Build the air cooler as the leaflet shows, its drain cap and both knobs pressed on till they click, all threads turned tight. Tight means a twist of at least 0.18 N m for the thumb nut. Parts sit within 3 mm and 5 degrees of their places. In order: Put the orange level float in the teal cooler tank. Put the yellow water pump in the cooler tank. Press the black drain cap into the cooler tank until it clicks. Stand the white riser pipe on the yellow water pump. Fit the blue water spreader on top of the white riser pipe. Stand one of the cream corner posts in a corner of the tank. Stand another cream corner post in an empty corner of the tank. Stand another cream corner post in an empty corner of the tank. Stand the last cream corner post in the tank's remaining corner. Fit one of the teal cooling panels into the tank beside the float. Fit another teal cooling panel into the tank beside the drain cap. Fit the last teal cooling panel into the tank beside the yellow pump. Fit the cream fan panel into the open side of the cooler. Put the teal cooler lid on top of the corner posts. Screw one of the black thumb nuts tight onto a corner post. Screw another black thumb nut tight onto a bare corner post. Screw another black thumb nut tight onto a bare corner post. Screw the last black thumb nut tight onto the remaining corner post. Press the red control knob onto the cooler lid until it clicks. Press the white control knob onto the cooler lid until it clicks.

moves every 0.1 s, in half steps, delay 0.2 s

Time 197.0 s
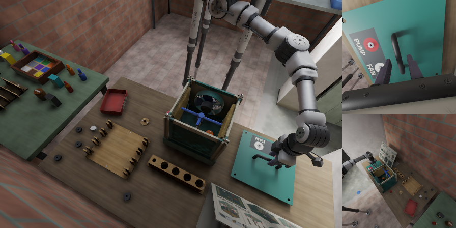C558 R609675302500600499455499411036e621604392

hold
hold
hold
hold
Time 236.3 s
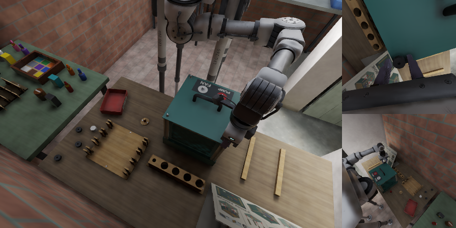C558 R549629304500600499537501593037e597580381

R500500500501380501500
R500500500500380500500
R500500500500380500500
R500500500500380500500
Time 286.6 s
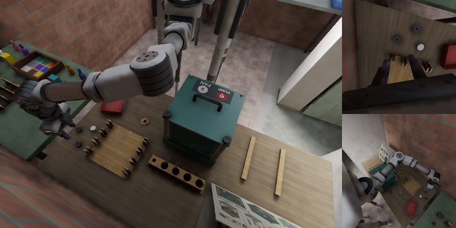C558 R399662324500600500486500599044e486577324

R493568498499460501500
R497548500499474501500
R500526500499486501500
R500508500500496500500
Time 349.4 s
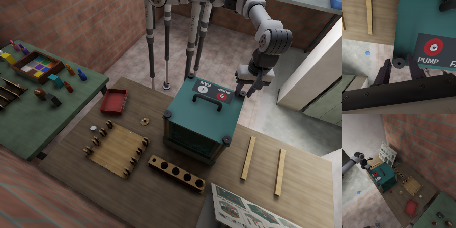C558 R573629353500600500401500489038e569578444

R499500501501386499500
R500500500499386499500
R500500500499386499500
R500500500500386500500
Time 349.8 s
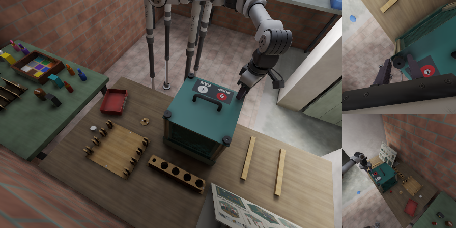C558 R573629354501600500440500420038e568576444

R500500500500386500500e499494499
R500500500500386500500
R500500500500388500500
R500500500500394500484
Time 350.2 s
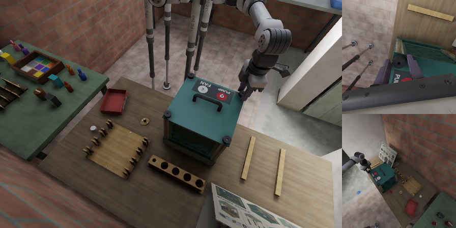C558 R573629353501600499518499402038e568574445

R500500500500432500500
R500500500500472500500
hold
hold
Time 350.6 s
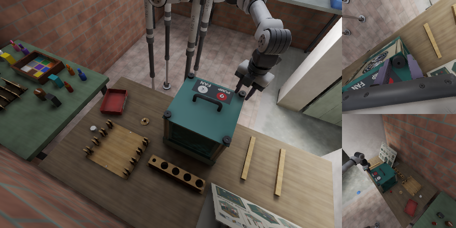C558 R573629353501600499571499430029e568572445

hold
R500500500500500500494
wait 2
R500500500500550500500
R500500500500600500500
R500500500500622500500
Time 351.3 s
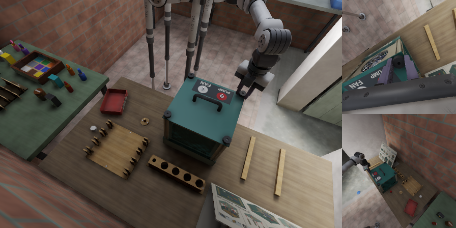C558 R573629353501600499563499422026e568573445

R500500500500622500500
R500500500500624500500
R500498500500624500500
R500498500500624500500
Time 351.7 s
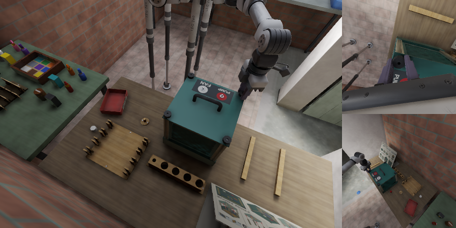C558 R573629354501600499480499402026e568575445

R500498500500624500500
R500498500500624500500
R500498500500624500500
R500498500500624500500
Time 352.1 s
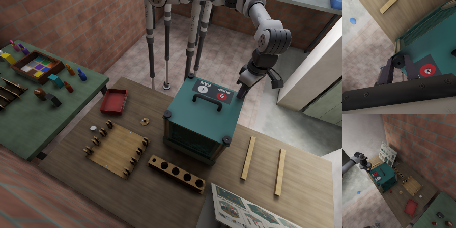C558 R573629354501600499406500465026e569577445

R500498500500624500500
R500498500500624500500
R499498499500624500500
R499498499500622500500
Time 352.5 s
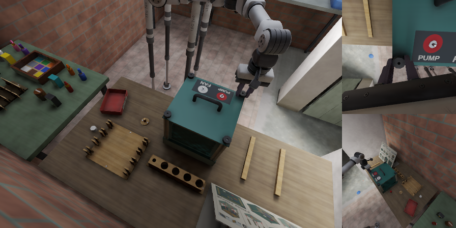C558 R573629354501600499409501541026e569578445

R499498499500624500500
R500498500500624500500
R500498500500624500500
R500498500500624500500
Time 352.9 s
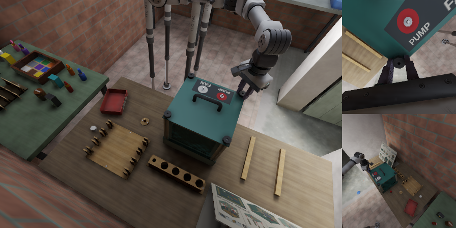C558 R573629354501600499474501597026e569580444

R499498499500624500500
R499498499500624500500
R500498500500624500500
R500498500500624500500
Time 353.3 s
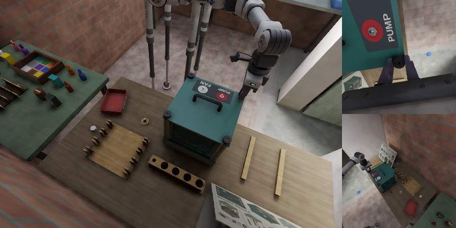C558 R573629354501600499558500581026e569581444

R500498500500616500512
R500498500500574500500
R500498500500530500500
hold
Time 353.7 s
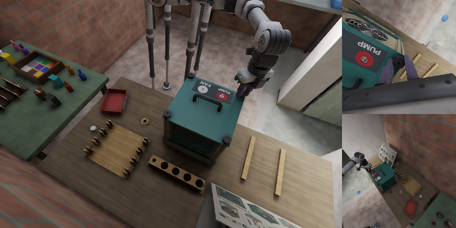C558 R573629353501600499598499519034e569581444

hold
hold
hold
R500500500500454500500
R499500501500408500500
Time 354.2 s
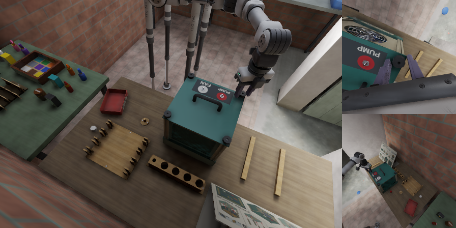C558 R573629353501600499599499516038e569581444

R499500501500388500500e500502497
R500500500500386500500
R501502499500386500500
R500500500500386500500
